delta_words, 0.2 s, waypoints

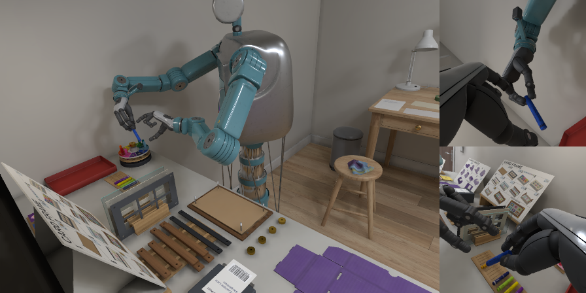R -402 447 1099, 40 87 -30, -23 -22 -95, 3, tips 15 38 124, 24 57 125, 6 55 125. L -341 452 1076, -86 51 2, 49 84 -26, 51, tips 15 -1 125, 15 -91 126, 7 -44 64. Base. Camera 1496, -3 46 89, 100 8 0

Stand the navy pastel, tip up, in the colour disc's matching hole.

R left 2 down 10 away 22 tipaway 1 cw 10 tipleft 5 close 2t501508498i499497499m500497499 L left 9 down 18 near 11 tipaway 3 ccw 9 tipright 9 open 3t500502500i500497500m500502507 B500500500
